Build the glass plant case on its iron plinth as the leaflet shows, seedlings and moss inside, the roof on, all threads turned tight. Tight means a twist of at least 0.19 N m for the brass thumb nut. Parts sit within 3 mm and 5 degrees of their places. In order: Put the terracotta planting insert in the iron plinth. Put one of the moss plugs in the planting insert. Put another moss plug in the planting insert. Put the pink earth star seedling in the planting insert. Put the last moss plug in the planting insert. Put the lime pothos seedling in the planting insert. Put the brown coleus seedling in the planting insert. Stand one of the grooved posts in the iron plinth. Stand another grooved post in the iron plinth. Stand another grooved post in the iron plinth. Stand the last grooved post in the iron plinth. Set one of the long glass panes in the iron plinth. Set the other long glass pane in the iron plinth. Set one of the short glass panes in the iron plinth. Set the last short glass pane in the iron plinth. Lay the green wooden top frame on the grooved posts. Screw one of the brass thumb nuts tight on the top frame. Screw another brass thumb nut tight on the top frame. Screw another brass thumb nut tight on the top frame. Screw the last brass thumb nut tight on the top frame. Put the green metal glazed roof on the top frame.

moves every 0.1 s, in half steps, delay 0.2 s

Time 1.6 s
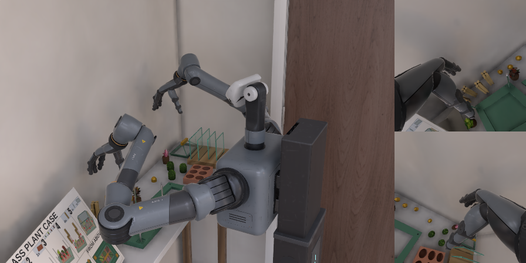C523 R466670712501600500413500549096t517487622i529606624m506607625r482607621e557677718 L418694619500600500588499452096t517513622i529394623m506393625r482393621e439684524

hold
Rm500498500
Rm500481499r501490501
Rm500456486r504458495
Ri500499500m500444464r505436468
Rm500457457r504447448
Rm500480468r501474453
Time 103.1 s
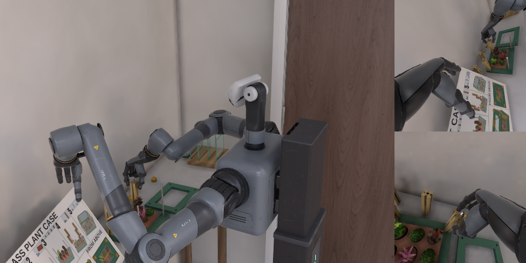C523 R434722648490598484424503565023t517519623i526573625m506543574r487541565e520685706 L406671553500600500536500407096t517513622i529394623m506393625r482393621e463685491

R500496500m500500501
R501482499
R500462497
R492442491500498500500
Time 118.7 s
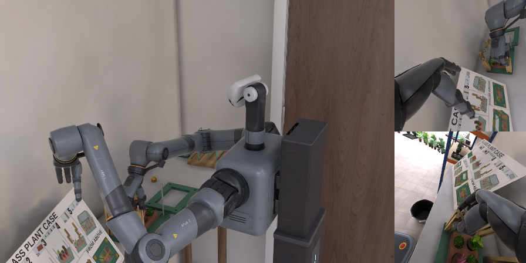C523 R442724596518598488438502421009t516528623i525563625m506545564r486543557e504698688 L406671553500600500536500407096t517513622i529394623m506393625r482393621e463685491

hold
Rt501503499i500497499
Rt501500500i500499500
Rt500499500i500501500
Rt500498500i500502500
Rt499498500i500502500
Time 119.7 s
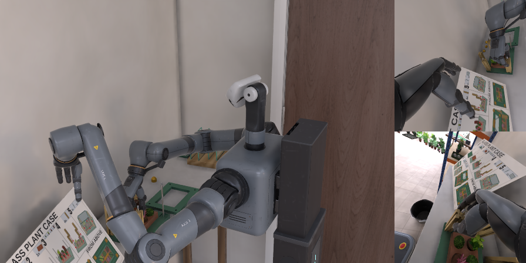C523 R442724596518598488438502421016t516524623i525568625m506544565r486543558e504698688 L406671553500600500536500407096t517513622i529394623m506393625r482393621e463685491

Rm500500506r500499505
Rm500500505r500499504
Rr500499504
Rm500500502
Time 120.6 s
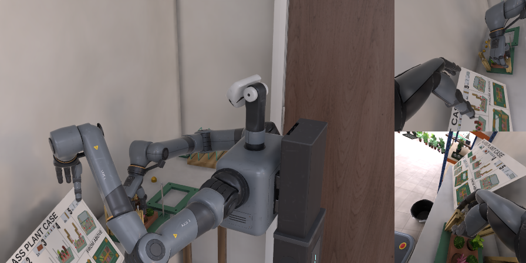C523 R442722596518598488438502421023t516519623i526573625m506544575r487541566e503697688 L406671553500600500536500407096t517513622i529394623m506393625r482393621e463685491

R483432520503500503500
R469444538504502504500
R451462557507504507500e501468510
R438480571508504512500e503472513
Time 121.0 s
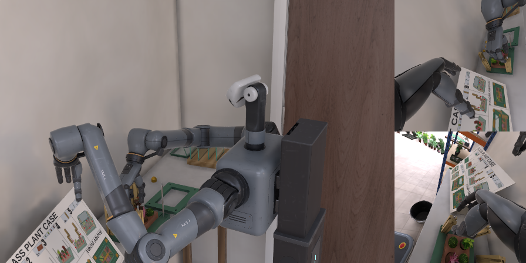C523 R438708600516598490438502422023t516519623i526573625m506544575r487541566e501690688 L406671553500600500536500407096t517513622i529394623m506393625r482393621e463685491

R432498580508502512500
R430510581508504512500
R433520575508504512500
R441534569508504512500
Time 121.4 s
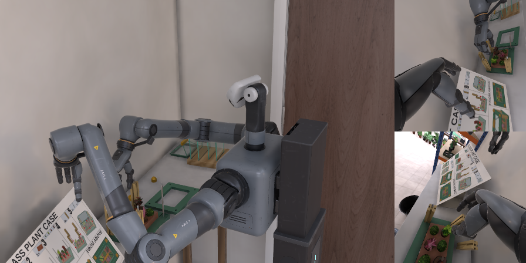C523 R426706615509599495436502423023t516519623i526573625m506544575r487541566e502686690 L406671553500600500536500407096t517513622i529394623m506393625r482393621e463685491

R453540555506504510500
R468534539504502507500
R482522522504500504500
R492510509
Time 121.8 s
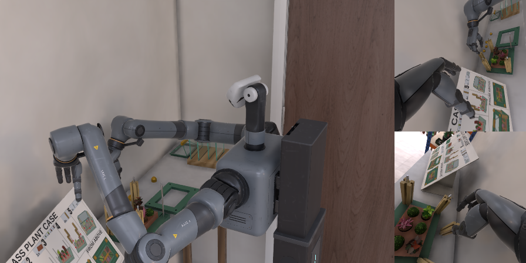C523 R413714630501600500434500425023t516519623i526573625m506544575r487541566e503688690 L405671553500600500536500407096t517513622i529394623m506393625r482393621e463685491

hold
hold
hold
R499510499500502500500
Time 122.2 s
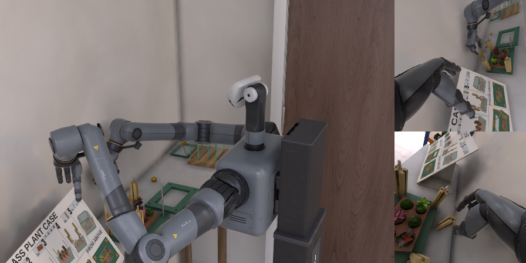C523 R412716631500600501434501425023t516519623i526573625m506544575r487541566e503689690 L406671553500600500536500407096t517513622i529394623m506393625r482393621e463685491

R499522499
R499534499499502499500
R500540500
R500532500499502501500
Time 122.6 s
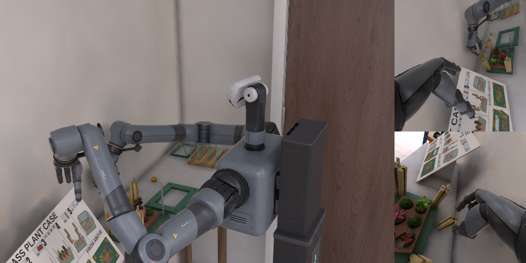C523 R412720631501600500433501426023t516519623i526573625m506544575r487541566e503691690 L406671553500600500536500407096t517513622i529394623m506393625r482393621e463685491

R501522499
R500512500
hold
hold
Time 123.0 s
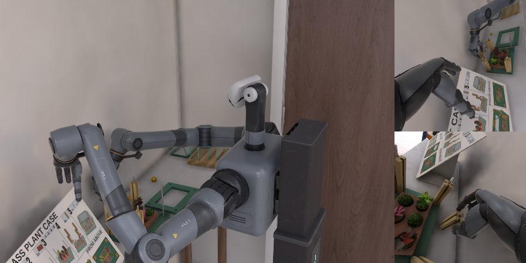C523 R412726631500600500432500426023t516519623i526573625m506544575r487541566e504694690 L406671553500600500536500407096t517513622i529394623m506393625r482393621e463685491

hold
Rt500504501i499495500
hold
Rt500504500i499494500
Rt500505500i499494500
Rt500505500i499494500
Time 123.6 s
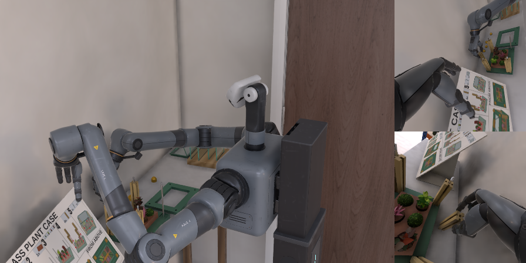C523 R412726631500600500432500426018t516522624i526569625m506544575r487541566e504694690 L406671553500600500536500407096t517513622i529394623m506393625r482393621e463685491

Ri499494500
Rt500505500i499494500
Rt501503499i500496499
Rt501509498i499491497m500500498r500500498
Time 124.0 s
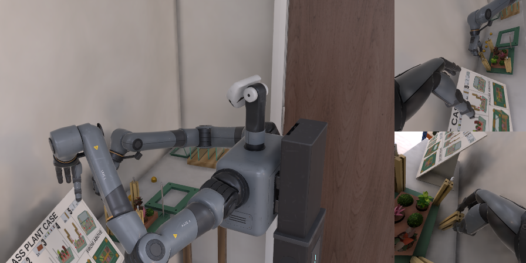C523 R411726631500600500432500426011t516526624i525563625m506544575r487541566e504694690 L406671553500600500536500407096t517513622i529394623m506393625r482393621e463685491

Rt502514495i499486494m500500497r500500497
Rt502516495i499485494
Rt503517495i499484494m500500497r500500497
Rm500500497r500500497
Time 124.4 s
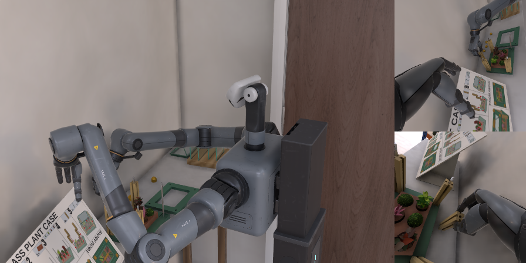C523 R411726631500600500432500426009t516528623i525561625m506544572r487541564e504694690 L406671553500600500536500407096t517513622i529394623m506393625r482393621e463685491

Rm500500497
Rm500500497r500500497
R503490500
R506474500m500500497r500501497
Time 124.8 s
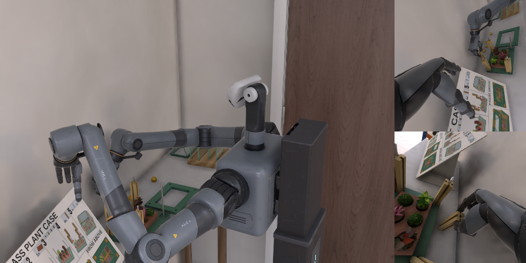C523 R411726631500600500432500426008t515528623i525561625m506544569r487541561e504694690 L406671553500600500536500407096t517513622i529394623m506393625r482393621e463685491

R514452501e502472511
R525430502m500500497r500501498
R541416504
R554412503
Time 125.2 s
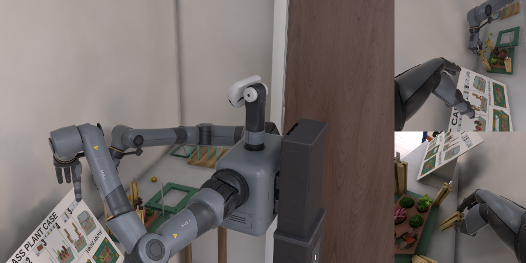C523 R414718631500600500432500426008t515528623i525561625m506544566r487542558e505689693 L405671553500600500536500407096t517513622i529394623m506393625r482393621e463685491

R563414505m500501499r500501499
R569418506499498499500
R579426505
R588434505
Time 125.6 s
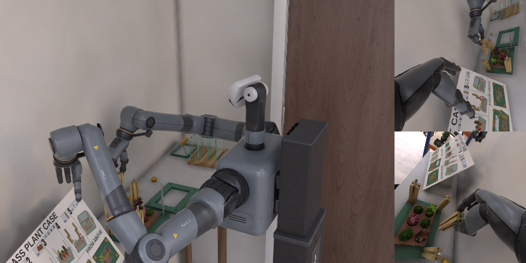C523 R426699632499600500432499426008t515528623i525561625m506545564r486542557e510683699 L406671553500600500536500407096t517513622i529394623m506393625r482393621e463685491

R592442507500498497500
R595446507
R589460507
R578478506
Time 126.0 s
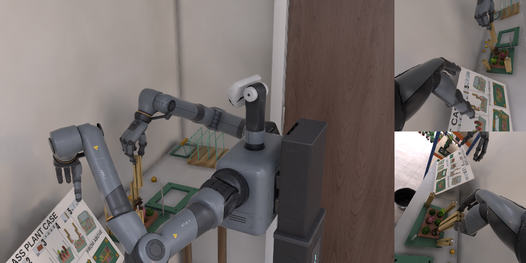C523 R445685633499600499433499426009t515528623i525561625m506545564r486543557e519679706 L406671553500600500536500407096t517513622i529394623m506393625r482393621e463685491

R555496505e537494521
R531510502t505516496e525500513
R514512501499498499500
hold
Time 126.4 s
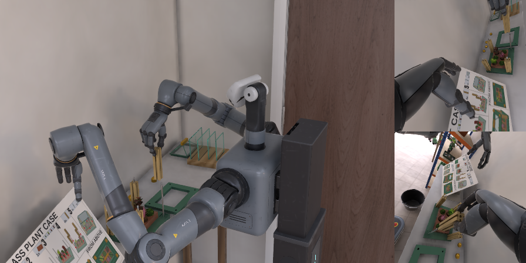C523 R459681634500600499433499426009t515528623i525561625m506545564r486543556e527678711 L406671553500600500536500407096t517513622i529394623m506393625r482393621e463685491

hold
R501500499
hold
R500502500
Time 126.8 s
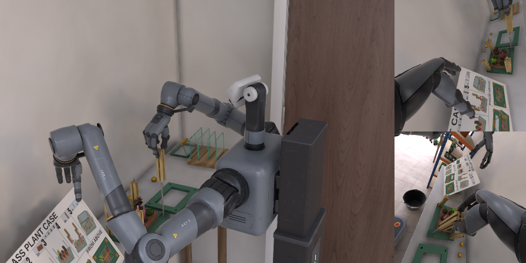C523 R460683634500600499434499425009t516528623i525561625m506545564r486543556e528679711 L406671553500600500536500407096t517513622i529394623m506393625r482393621e463685491

R499504501500498500500
R497508500
R499510499500498500500
R500510500
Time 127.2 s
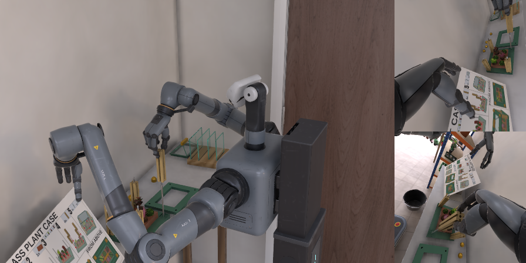C523 R460683634500600499435499424009t516528623i525561625m506545564r486543556e528680711 L406671553500600500536500407096t517513622i529394623m506393625r482393621e463685491

R500508500501498501500
R500508500
R500510500
R500510500
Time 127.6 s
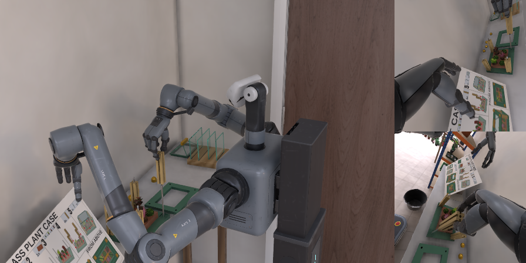C523 R460686634500600500436499424009t516528623i525561625m506545564r486543556e528681711 L406671553500600500536500407096t517513622i529394623m506393625r482393621e463685491

R501510501
R501510501
R500508500
R500506500
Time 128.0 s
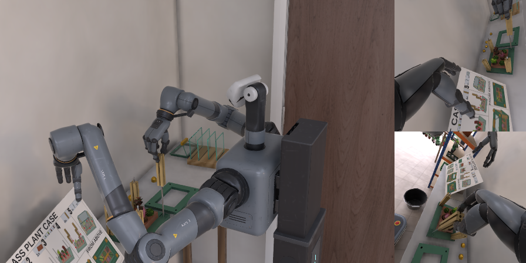C523 R460688634500600499436499423009t516528623i525561625m506545564r486543557e529682711 L406671553500600500536500407096t517513622i529394623m506393625r482393621e463685491

hold
hold
hold
R501516499
